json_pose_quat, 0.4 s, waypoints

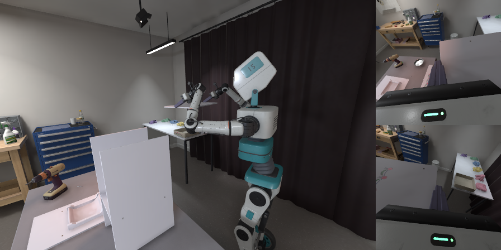R 609 -271 583, 86 -8 -50, -7 -100 4, 0. L 619 163 581, 87 3 -50, 2 -100 -3, 0. Base. Camera -197 1117 703, 58 -78 -22, -81 -59 -3
{"right": {"position": [0.609, -0.271, 0.583], "rotation": [0.033, 0.866, -0.022, 0.499], "gripper": 0.000}, "left": {"position": [0.619, 0.163, 0.581], "rotation": [0.017, -0.865, -0.003, -0.501], "gripper": 0.000}, "base": [0.000, 0.000, 0.000]}

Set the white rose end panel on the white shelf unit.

{"right": {"position": [0.607, -0.247, 0.587], "rotation": [0.004, 0.863, -0.001, 0.505]}, "left": {"position": [0.615, 0.141, 0.585], "rotation": [-0.012, -0.862, 0.017, -0.507]}, "base": [0.005, 0.000, 0.026]}
